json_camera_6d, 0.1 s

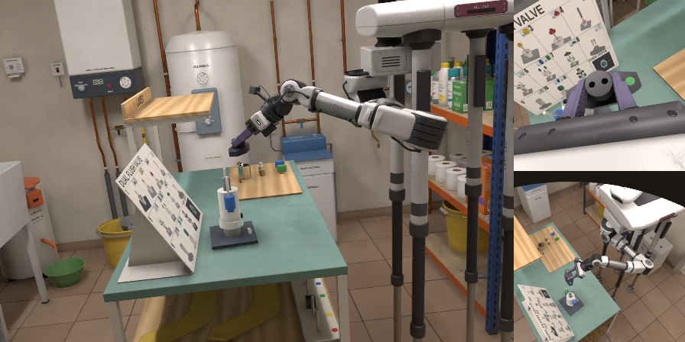R -53 -89 1429, -70 58 42, 32 -28 91, 38. Base. Camera 572, -10 -96 -28
{"arm": {"position": [-0.053, -0.089, 1.429], "rotation": [-0.639, -0.769, -0.009, 0.321, -0.277, 0.906], "gripper": 0.038}, "base": [0.000, 0.000, 0.000]}

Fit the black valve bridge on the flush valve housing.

{"arm": {"position": [-0.057, -0.083, 1.370], "rotation": [-0.666, -0.738, -0.107, 0.150, -0.273, 0.950], "gripper": 0.028}, "base": [0.000, 0.000, 0.000]}
